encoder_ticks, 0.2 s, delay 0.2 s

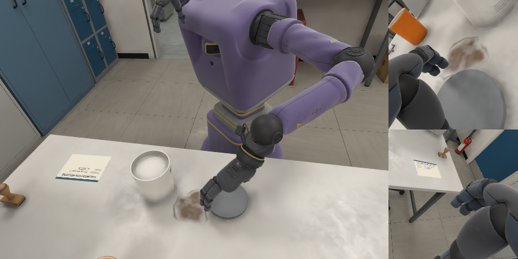R joints 145 1 -83 98 -84 96 -82, 408 73 313, 0 0 -100, 100 0 0, 83, tips 17 -11 104, 26 92 107, 7 92 107. L joints -59 94 62 91 86 -43 7, 542 557 31, 0 1 -100, -100 0 0, 83, tips 17 27 94, 26 -109 96, 7 -109 96. Torso joints 207. Camera 756 837 568, -34 -67 -66, -85 52 -9
3697,2063,1105,3168,1094,3145,1112,83,17,-11,104,26,92,107,7,92,107,1380,3119,2751,3082,3030,1556,2128,83,17,27,94,26,-109,96,7,-109,96,207

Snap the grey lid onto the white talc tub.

3698,2063,1105,3168,1094,3145,1112,83,17,-11,104,26,92,107,7,92,107,1482,3140,2578,3068,3046,1634,2131,83,17,27,94,26,-109,96,7,-109,96,207
